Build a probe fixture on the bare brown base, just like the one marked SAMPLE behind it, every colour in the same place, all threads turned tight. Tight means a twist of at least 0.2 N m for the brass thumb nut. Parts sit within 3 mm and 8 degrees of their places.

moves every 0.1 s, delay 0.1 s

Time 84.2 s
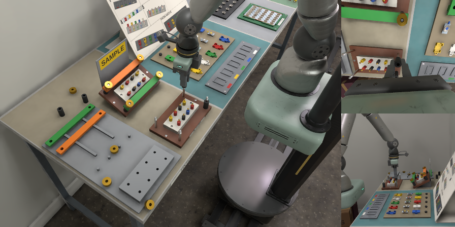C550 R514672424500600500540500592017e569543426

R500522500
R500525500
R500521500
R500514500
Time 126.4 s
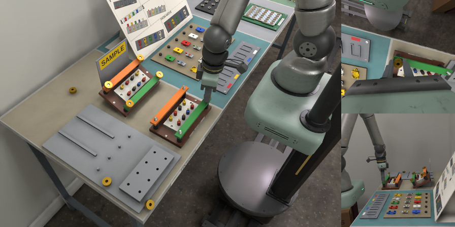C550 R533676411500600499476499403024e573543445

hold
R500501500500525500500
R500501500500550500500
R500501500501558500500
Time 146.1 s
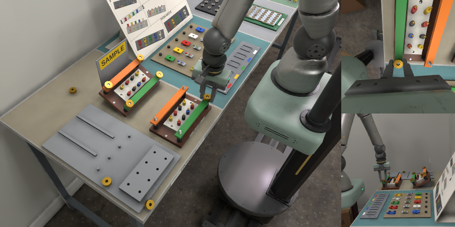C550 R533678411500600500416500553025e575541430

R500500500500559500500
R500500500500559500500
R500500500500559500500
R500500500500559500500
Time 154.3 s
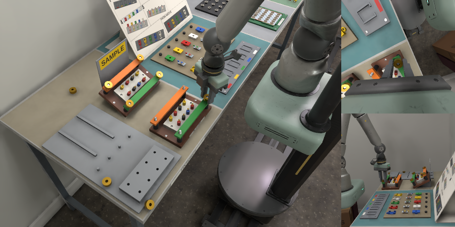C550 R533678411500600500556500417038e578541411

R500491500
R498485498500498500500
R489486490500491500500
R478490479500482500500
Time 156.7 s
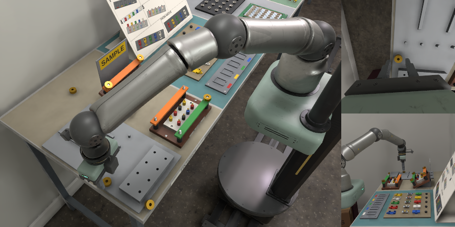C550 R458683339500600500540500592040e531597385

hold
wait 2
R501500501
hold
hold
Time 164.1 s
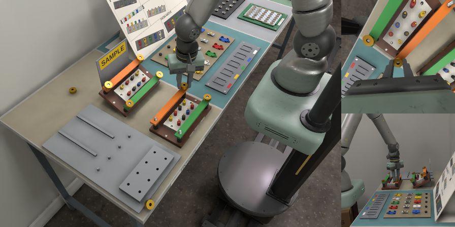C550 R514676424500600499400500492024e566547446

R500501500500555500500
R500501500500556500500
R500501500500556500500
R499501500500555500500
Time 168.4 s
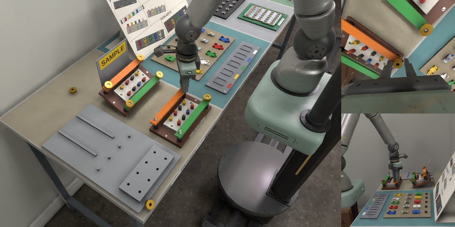C550 R514677424499600500476500597034e566545433

R501500500500441499500
R500501500500441499500
R500501500500441500500
R500500500500441500500
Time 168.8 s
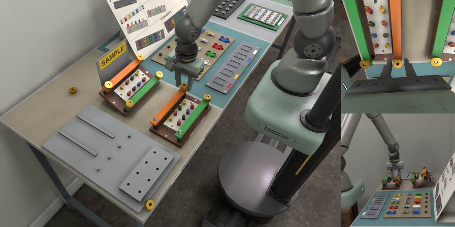C550 R514677424500600500409500541034e565546439

R500500500500441500500
R500500500500441500500
R500500500500441500500
R500500500500442500500
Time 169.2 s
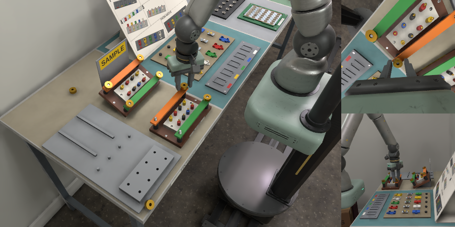C550 R514677424500600500417500445034e565548450

R500500500500442500500
R500500500500441500500
R500500500500445500500
R500500500500466500500
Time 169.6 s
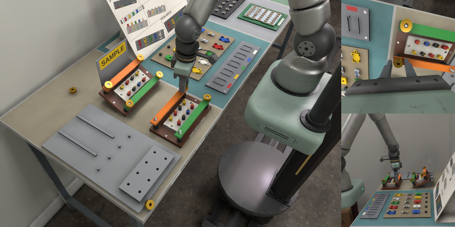C550 R514677424500600500488500401034e564552460

R500500500500488500500
hold
hold
R500501500500526500486
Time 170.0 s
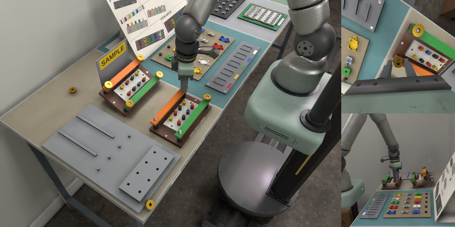C550 R514677424500600500499500400034e564552461

R500501500500550500500
R500500501500558500500
R500500500500559500493
R500500500500560500500
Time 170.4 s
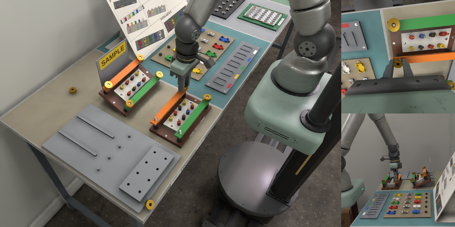C550 R514677424500600500427500432024e565549452

R500500500500559500500
R500500500500559500500
R500500500500559500500
R500500500500559500500
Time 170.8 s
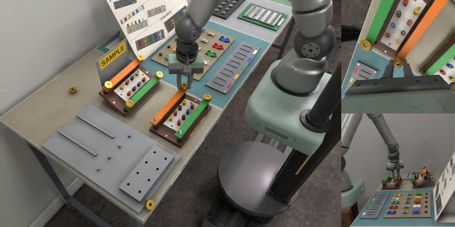C550 R514677424500600500401500515023e565546443

R499500500500559500500
R499500500500559500500
R499500500500559500500
R499500500500559500500
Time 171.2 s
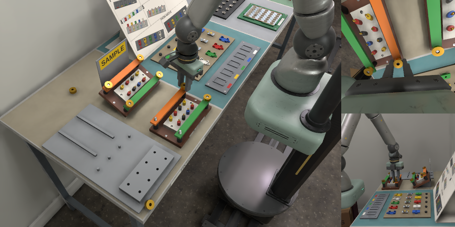C550 R514677424500600500451500587023e566545435

R499500500500559500500
R499500500500559500500
R499500501500559500500
R499500501500559501500
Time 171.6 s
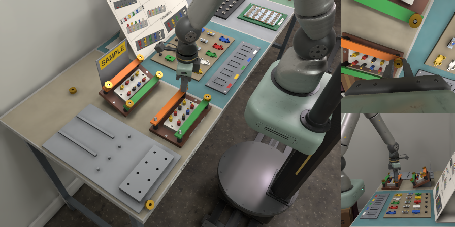C550 R514677424500600500537500593023e566545429

R499500501500559501500
R499500501500559500500
R499500501500559500500
R499500501500559500500
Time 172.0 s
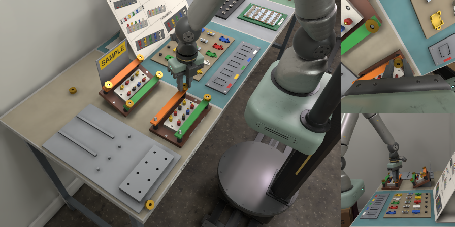C550 R514677424500600500596500529023e566545422

R499500501500559500500
R500500501500559500500
R500500501500559500500
R500500501501559500500
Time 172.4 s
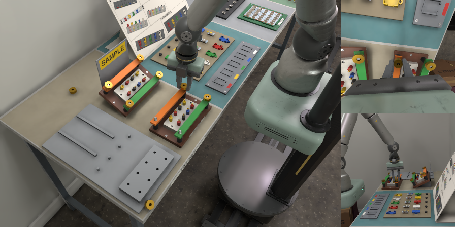C550 R514677424500600500588500453023e566545417

R500500501501555500500
R500500501500534500500
hold
hold
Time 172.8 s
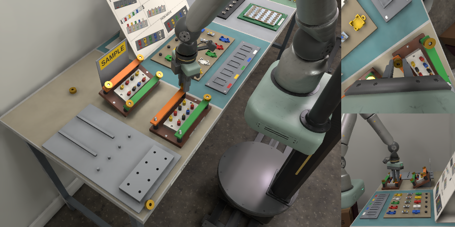C550 R514677424500600500543500410023e566546411

R500499501500500500500
hold
R500499501500496500510
R500499501500475500500
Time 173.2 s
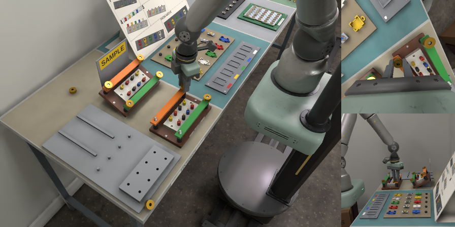C550 R514677424500600500543500410023e566546411

R500500501500452500500
R500500500500442500500
R501500500500441500500
R501500500500441500500
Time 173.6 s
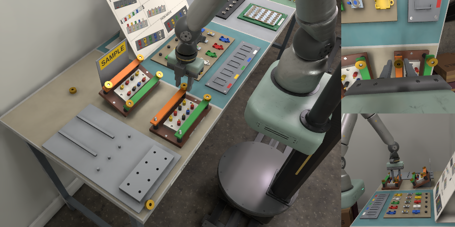C550 R514677424500600500591500459033e566545416

R500500500500441500500
R499500500500441500500
R500500500500441500500
R500500500500441500500
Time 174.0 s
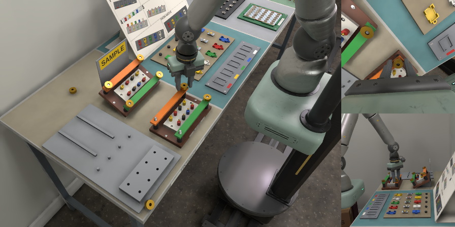C550 R514677424500600500584500555033e566545424

R500500500500441500500
R500500500500441500500
R500500500500441500500
R500500500501441500500
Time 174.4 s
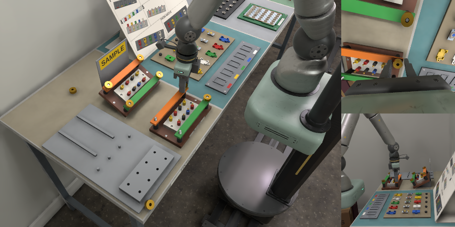C550 R514677424500600500509500600033e566545431

R500500500501441500500
R500500499500441499500
R500500500500441499500
R500500500500442500500
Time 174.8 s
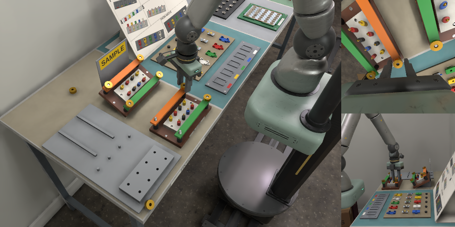C550 R514677424500600500436500577033e565545436

R501500500500442500500
R500500500500441500500
R500501500500441500500
R500501500500441500500
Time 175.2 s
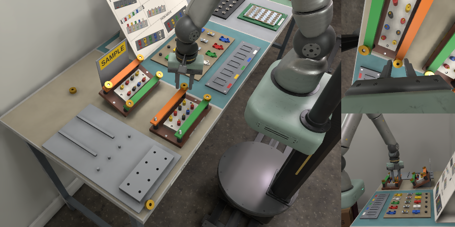C550 R514677424500600500400500498033e565546443

R500500500500441500500
R500500500500441500500
R500500500500441500500
R500500500500441500500
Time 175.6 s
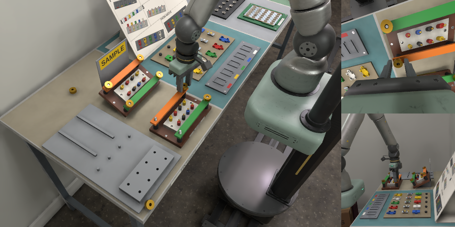C550 R514677424500600500439500421033e564549452

R500500500500446500500
R500500500500466500500
hold
hold
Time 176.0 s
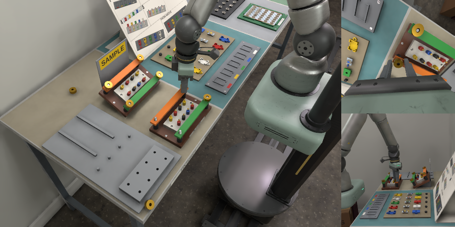C550 R514677424500600500499500400033e564553461

hold
R500500500500525500486
R500500500500550500500
R500500501500559500500
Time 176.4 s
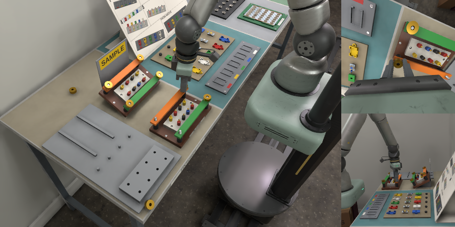C550 R514677424500600500474500404025e564552459

R500500501500559500500
R500500501500559500492
R500500500500559500500
R500500500500559500500
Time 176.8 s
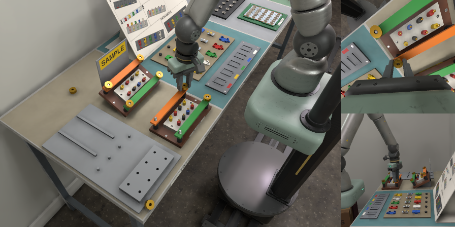C550 R514677424500600500404500471024e565547447

R500500500500559500500
R500500500500559500504
R499500500500559500500
R499500500500559500500
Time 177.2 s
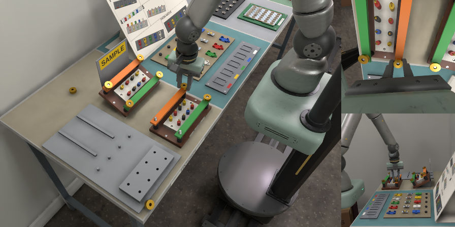C550 R514677424500600500412500547024e565546441

R499500500500559500500
R499500500500559500500
R499500500500559500500
R499500500500559500500
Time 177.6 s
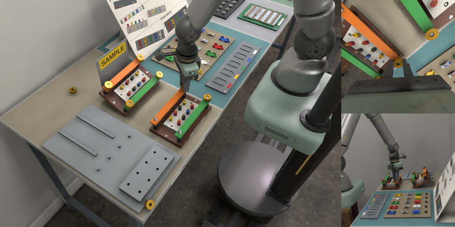C550 R514678424500600500493500600024e566545432

R499500501500559500500
R499500501500559500500
R499500501500559500500
R499500501500559500500
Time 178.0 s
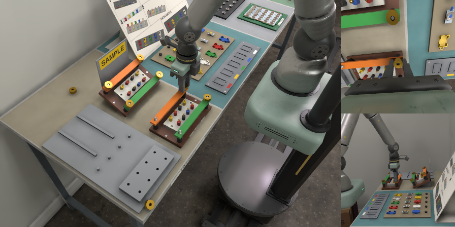C550 R514678424500600500574500568024e566545426

R499500501501559500500
R499500501501559500500
R499500502500559500500
R500500502500559500500
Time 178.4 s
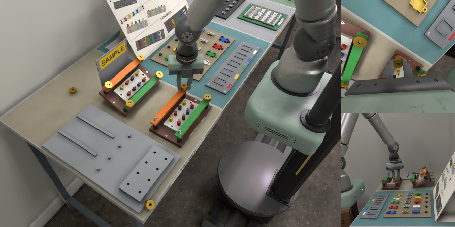C550 R514678424500600499599500485024e566545419

R500500502501559500500
R500500501501559500500
R500500501501555500500
R500500501501534500500
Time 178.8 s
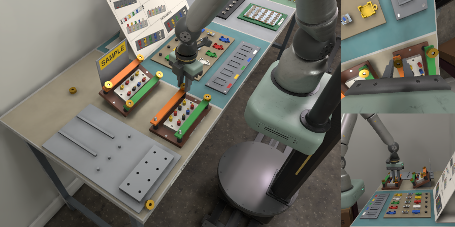C550 R514678424500600500552500415024e566546412

R500500501500512500500
hold
hold
R500500501500475500510
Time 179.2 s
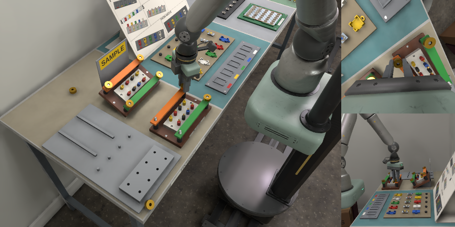C550 R514678424500600500542500409024e566546411

R500500501501450500500
R501500501501441500500
R501500499500440500500
R500500500500441500500
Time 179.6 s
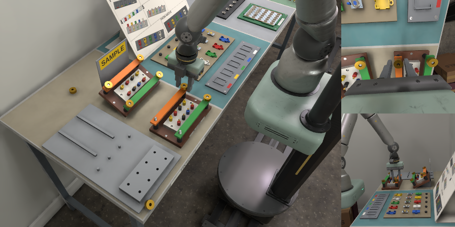C550 R514678424500600501591501458034e566545416

R500500500500441499500
R500500500500441499500
R500500500500441500500
R500500500500441500500
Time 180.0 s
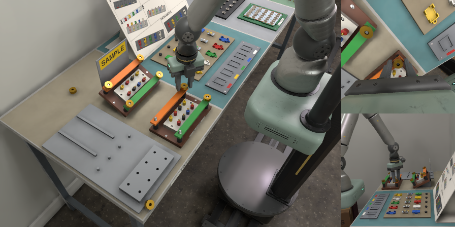C550 R514678424500600500583500555034e566545424

R500500500500441500500
R500500500500441500500
R500500500500441499500
R500500500500441499500
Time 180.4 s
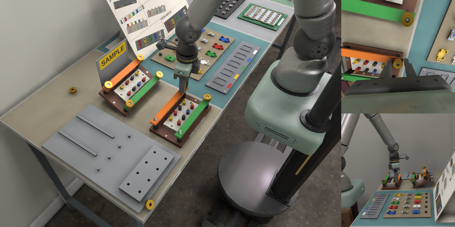C550 R514678424500600500509500600034e565545431

R500500500500441500500
R500500500500441500500
R500500500500442500500
R500500500500442500500
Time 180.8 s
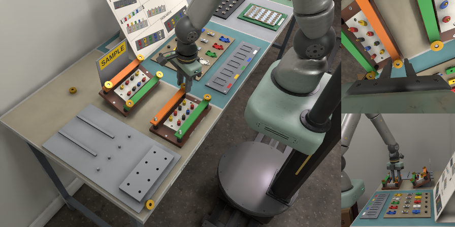C550 R514678424500600500428500569034e565546438

R500500500500441500500
R500500500500441500500
R500500500500441500500
R500500500500441500500
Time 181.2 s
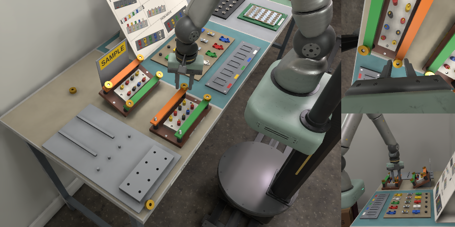C550 R514678424500600500401500486034e565547446

R500500500500442500500
R500500500500442500500
R500500500500441500500
R500501500500441500500
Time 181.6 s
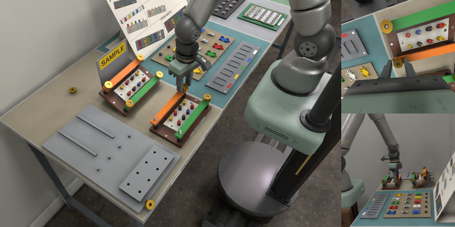C550 R514677424500600500448500414034e564550455

R500501500500445500500
R500500500500466500500
R500500500500488500500
R500500500
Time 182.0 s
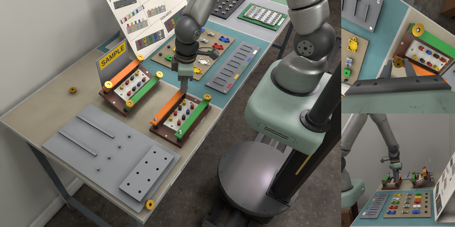C550 R514678424500600500499500400034e563553461

hold
R500500500500505500486
R500500500500526500500
R500500501500547500500
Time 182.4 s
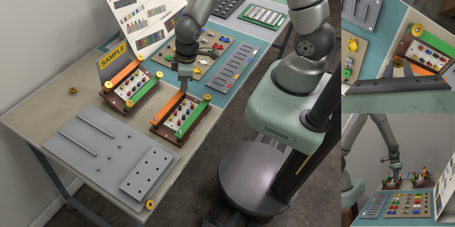C550 R514678424500600500483500401025e563552459

R500500501500557500500
R500500500500559500492
R500500500500559500500
R500500500501559500500
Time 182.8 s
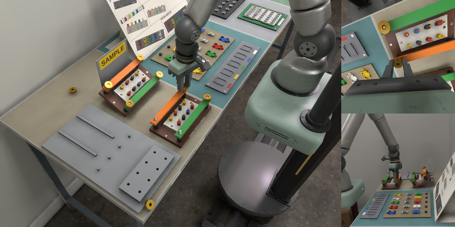C550 R514678424500600499413500450025e564548450

R500500500501559500500
R500500500500559500500
R500500500500559500500
R499500500500559500500
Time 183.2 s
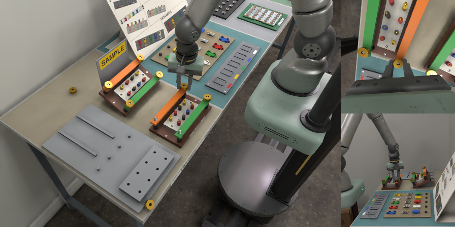C550 R514678424500600500404500526024e565547443

R499500500500559500500
R499500500500559501504
R499500500500559501500
R499500500500559500500
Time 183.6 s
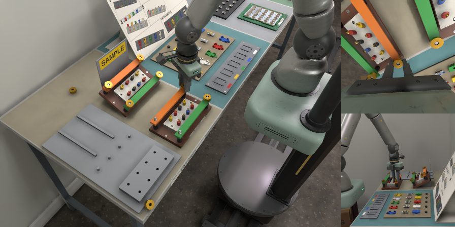C550 R514678424500600500460500592024e565545436

R499500500500559500500
R499500501500559500500
R499500501500559501500
R499500501500559501500
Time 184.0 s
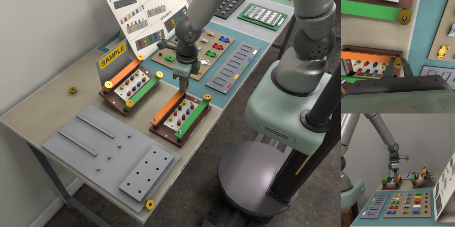C550 R514678424500600500547500588024e565545429

R499500501500559500500
R499500501500559500500
R499500501500559500500
R499500502500559500500
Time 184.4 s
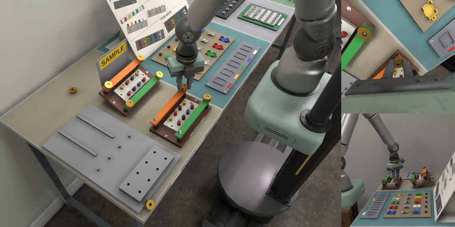C550 R514678424500600500600500507024e566545421

R500500502501559500500
R500500502501559500500
R500500501500559500500
R500500501500555500500
